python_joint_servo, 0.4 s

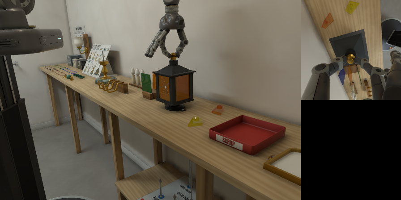R joints -55 53 -48 88 25 70 137, 625 239 264, 0 0 -100, -95 -30 0, 16, tips 0 -22 175, 30 115 164, 0 18 177, -30 115 165. Torso joints 922. Base. Camera 565 -871 382, -5 96 -29, 100 3 -6
arm.servo_j([-0.952, 0.929, -0.846, 1.540, 0.437, 1.219, 2.392])
arm.gripper.move(0.016)
arm.move_thumb(0.000, -0.022, 0.175)
arm.move_index(0.030, 0.115, 0.164)
arm.move_middle(0.000, 0.018, 0.177)
arm.move_ring(-0.030, 0.115, 0.165)
torso.move(0.922)
base.move(0.000, 0.000, 0.000)

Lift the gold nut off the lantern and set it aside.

arm.servo_j([-0.803, 0.830, -0.602, 1.539, 0.244, 1.112, 1.607])
arm.gripper.move(0.001)
arm.move_thumb(0.000, 0.003, 0.164)
arm.move_index(0.030, 0.102, 0.173)
arm.move_middle(0.000, -0.018, 0.158)
arm.move_ring(-0.030, 0.106, 0.171)
